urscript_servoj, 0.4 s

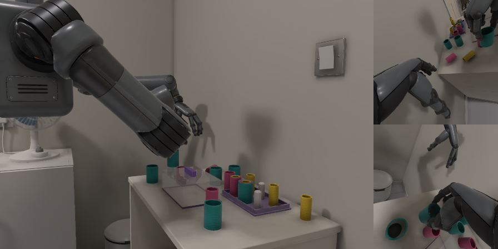R joints 41 24 -63 109 20 -75 51, 503 91 112, 0 1 -100, 87 49 0, 23, tips 16 17 124, 26 70 125, 6 44 71, -13 40 63. L joints 49 59 -42 77 98 -64 -43, 659 283 150, -1 1 -100, -50 87 1, 96, tips 17 13 122, 29 -106 123, 6 -107 125, -18 -107 121. Torso joints 670. Camera 26 -845 319, 49 87 -10, 87 -49 1
servoj([0.7174, 0.4228, -1.1008, 1.9002, 0.3471, -1.3111, 0.8979]) # right
rq_move(193) # right
set_thumb([0.016, 0.017, 0.124]) # right
set_index([0.026, 0.070, 0.125]) # right
set_middle([0.006, 0.044, 0.071]) # right
set_ring([-0.013, 0.040, 0.063]) # right
servoj([0.8574, 1.0283, -0.7406, 1.3482, 1.7024, -1.1216, -0.7550]) # left
rq_move(0) # left
set_thumb([0.017, 0.013, 0.122]) # left
set_index([0.029, -0.106, 0.123]) # left
set_middle([0.006, -0.107, 0.125]) # left
set_ring([-0.018, -0.107, 0.121]) # left
set_torso([0.670])

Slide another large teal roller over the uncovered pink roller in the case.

servoj([0.7160, 0.5760, -0.9394, 2.0390, 0.4931, -1.3841, 0.8228]) # right
rq_move(233) # right
set_thumb([0.017, 0.028, 0.122]) # right
set_index([0.025, 0.059, 0.123]) # right
set_middle([0.006, 0.044, 0.066]) # right
set_ring([-0.013, 0.041, 0.059]) # right
servoj([0.8567, 1.0274, -0.7412, 1.3476, 1.7017, -1.1205, -0.7554]) # left
